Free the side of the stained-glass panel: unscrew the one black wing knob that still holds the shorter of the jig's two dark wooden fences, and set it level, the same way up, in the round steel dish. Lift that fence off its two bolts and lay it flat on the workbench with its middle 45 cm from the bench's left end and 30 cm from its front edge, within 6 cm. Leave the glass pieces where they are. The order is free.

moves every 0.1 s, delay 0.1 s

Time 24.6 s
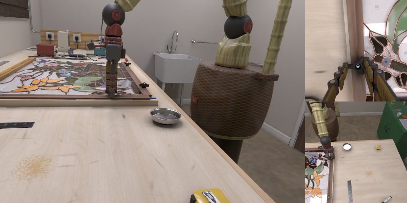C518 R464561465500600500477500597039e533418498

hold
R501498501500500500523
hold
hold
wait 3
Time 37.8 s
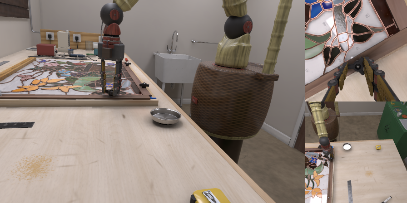C518 R462560466500600500599500486040e532418499

R501498500500442500500
R502498500500443500500
R502498500500443500500
R502498501500442500500
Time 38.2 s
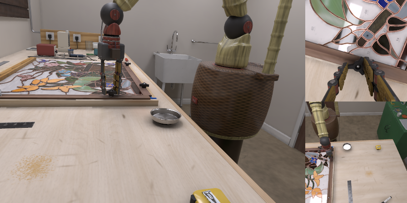C518 R462560466500600500577500564040e532419498

R503497501500442500500
R503497501500443500500
R503496502500444500500
R502496502500459500500
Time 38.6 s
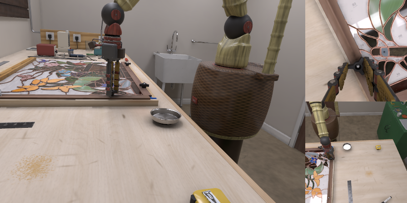C518 R463560465500600500493500600040e533418498

R501496502500482500500
R501496502500496500500
hold
hold
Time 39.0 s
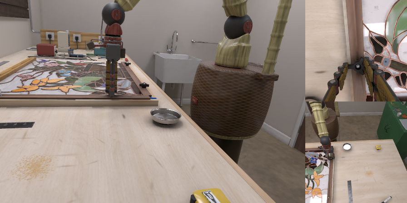C518 R464560465500600500477500597040e533418498

R501498501500500500500
hold
hold
hold
R501498501500500500523
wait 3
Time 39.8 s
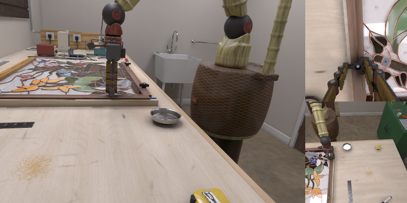C518 R464560465500600500477500597040e533418498

hold
hold
hold
hold
